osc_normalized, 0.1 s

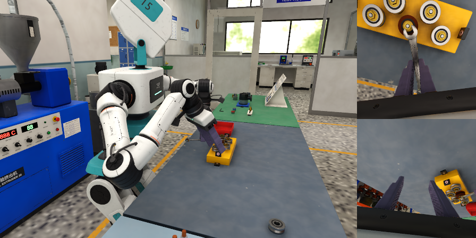R 420 -189 161, 42 34 -84, -62 78 1, 60. L 344 90 79, 0 0 -100, 27 -96 0, 13. Base. Camera 450 -1001 497, -20 94 -28, 98 20 0

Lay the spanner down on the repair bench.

[0.002, 0.069, -0.012, 0.010, 0.050, -0.061, 0.66, 0.014, 0.018, 0.028, 0.000, -0.002, -0.031, 1.00, 0.000, 0.000, 0.000]
